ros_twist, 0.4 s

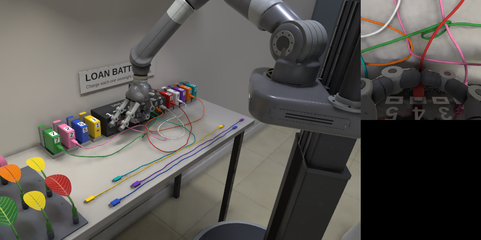R 580 -152 48, -2 9 -100, 45 89 7, 0, tips 0 -12 158, 30 127 155, 0 8 160, -30 126 156. Base. Camera 223 848 608, 16 -88 -46, -97 -22 8

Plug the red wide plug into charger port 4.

twist: {linear: {x: 0.019, y: -0.009, z: 0.004}, angular: {x: -0.01, y: -0.01, z: 0.12}}
gripper: {position: 0.000}
thumb: {thumb_x: 0.000, thumb_y: 0.000, thumb_z: 0.000}
index: {index_x: 0.000, index_y: 0.000, index_z: 0.000}
middle: {middle_x: 0.000, middle_y: 0.000, middle_z: 0.000}
ring: {ring_x: 0.000, ring_y: 0.000, ring_z: 0.000}
cmd_vel: {linear: {x: 0.000, y: 0.000}, angular: {z: 0.000}}
